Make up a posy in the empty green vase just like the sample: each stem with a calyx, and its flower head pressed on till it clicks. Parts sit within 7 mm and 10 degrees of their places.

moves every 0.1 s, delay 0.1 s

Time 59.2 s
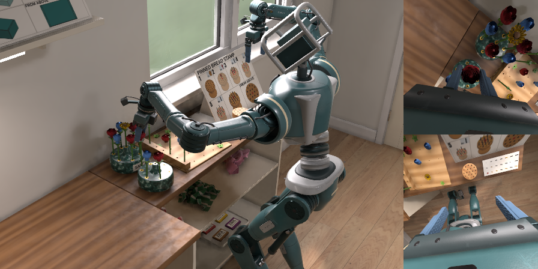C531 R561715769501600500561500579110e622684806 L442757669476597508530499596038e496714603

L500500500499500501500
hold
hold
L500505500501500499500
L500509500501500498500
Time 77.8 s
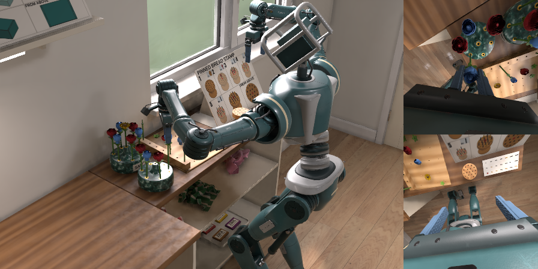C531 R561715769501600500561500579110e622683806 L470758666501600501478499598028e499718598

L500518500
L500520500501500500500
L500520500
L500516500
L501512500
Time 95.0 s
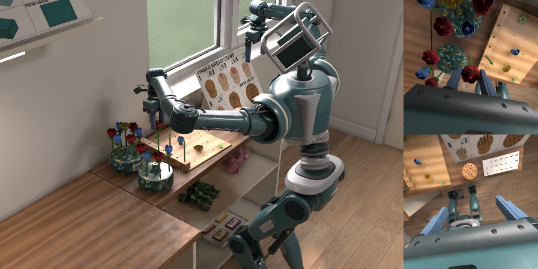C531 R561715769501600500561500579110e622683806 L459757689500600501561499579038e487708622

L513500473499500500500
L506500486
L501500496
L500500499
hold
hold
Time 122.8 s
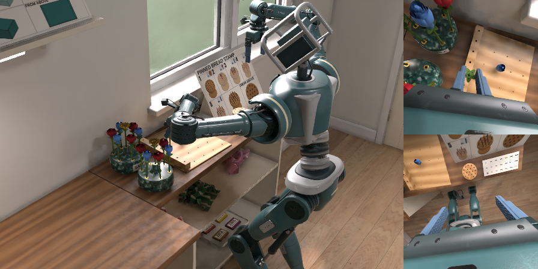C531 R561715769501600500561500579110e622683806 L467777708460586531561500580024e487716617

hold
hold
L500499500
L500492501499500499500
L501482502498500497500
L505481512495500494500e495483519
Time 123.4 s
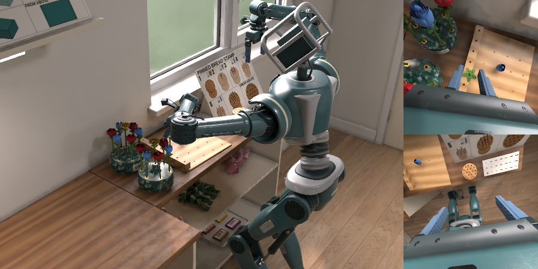C531 R561715769501600500561500579110e622683806 L468774708461587530561500580035e487715618

L509488527493501491508
L512497538492500489500
L515506543491500489500
L515515542491500489500
L514523539492500489500
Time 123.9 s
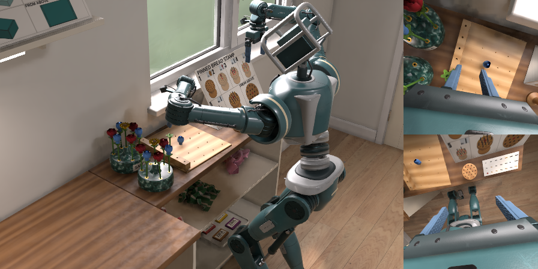C531 R561715769501600500561500579110e622684806 L473771723476595518561500579043e482708639

L511532531492500489500
L509540521491500488500
L506537512493500490500e502517529
L503530505496500493500
L501517501498500497500
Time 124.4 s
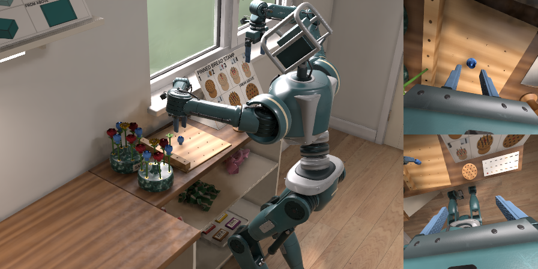C531 R560715770501600500561500579110e621684805 L479790739498600501560500580043e482717665

hold
hold
hold
hold
hold
L499508500
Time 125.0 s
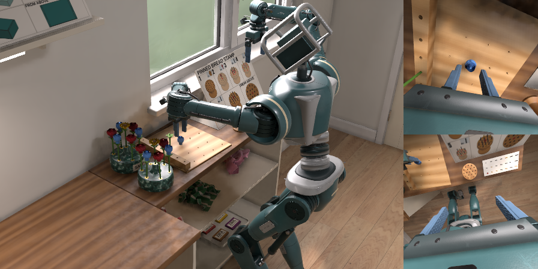C531 R561715769501600500561500579110e622684805 L479793739500600500560500580043e482718666

L499515500
L499517500
L499516500
L500516500
L500513500
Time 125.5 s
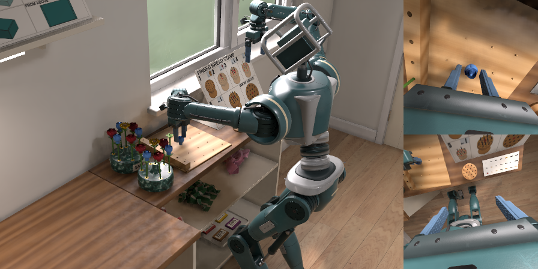C531 R561715769501600500561500579110e622684805 L478801738500600500560500580043e482722667

L500508500
hold
hold
L500500500500500500460
L500500500500500500460
L500500500500500500460
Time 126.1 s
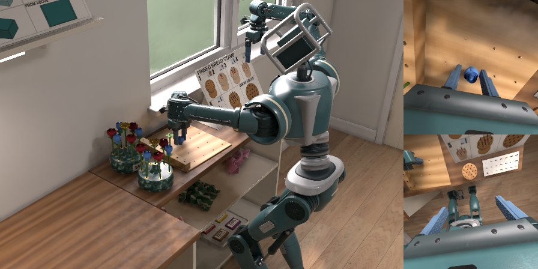C531 R561715769501600500561500579110e622684805 L478804738500600500560500580038e482724667

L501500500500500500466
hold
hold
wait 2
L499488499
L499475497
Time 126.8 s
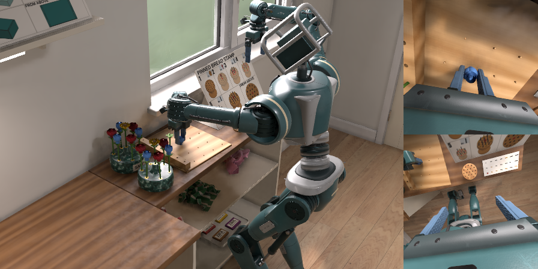C531 R561715770501600500561500579110e622684805 L479804739500600500560500580029e482723667

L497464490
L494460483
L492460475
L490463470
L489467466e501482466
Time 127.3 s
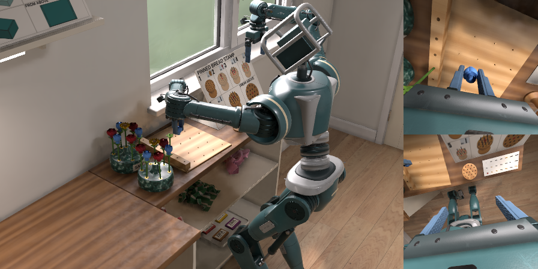C531 R561715770501600500561500579110e622684805 L476785731500600501560500580030e481715657

L488470465
L488471464
L489472465
L491477472499501500500
L493484480
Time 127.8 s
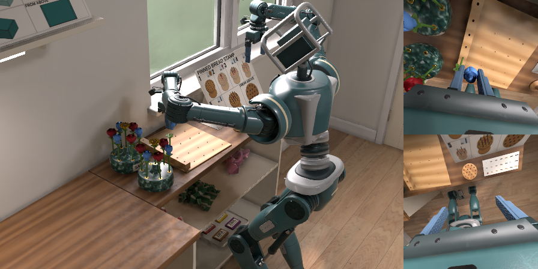C531 R561715769501600500561500579110e622684806 L470768712500600501560499580029e482708637

L496492490
hold
hold
hold
hold
L501508500
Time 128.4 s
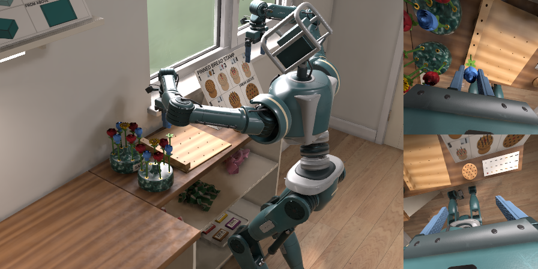C531 R561715769501600500561500579110e622684806 L468764707500600500561500579029e483707633

L503515500
L502517500
L501516501
L500516500
L500516500
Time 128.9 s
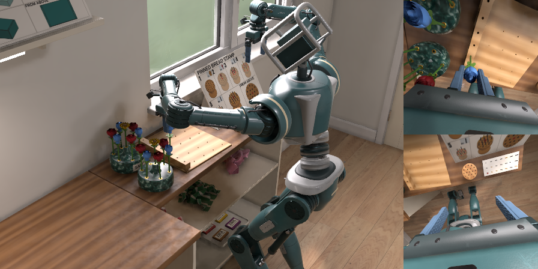C531 R561715769501600500561500579110e622684806 L469771707500600500561500579029e483710633

L500513499
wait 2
L500507499
L500505499
L500496499
L500484499e502491499
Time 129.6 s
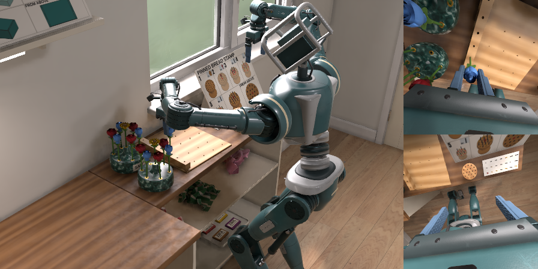C531 R561715769501600500561500579110e622684806 L469773707500600500561500579029e483711633

L500474500e503487499
L499472498
L492479490
L485486480
L479491470
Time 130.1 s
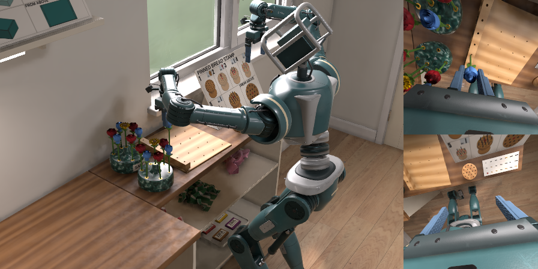C531 R561715770501600500561500579110e622684806 L467761704500600500561500579029e484707629

L475492464
L473494462
L474494464
L479495471e506502485
L485497480e505499490
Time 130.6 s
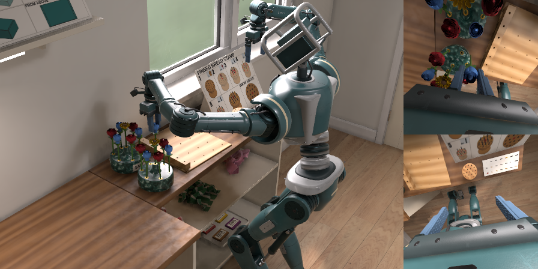C531 R561715769501600500561500579110e622684806 L453757684501600500561499579029e488710617

L493498490
L498499497
hold
hold
hold
L500504500
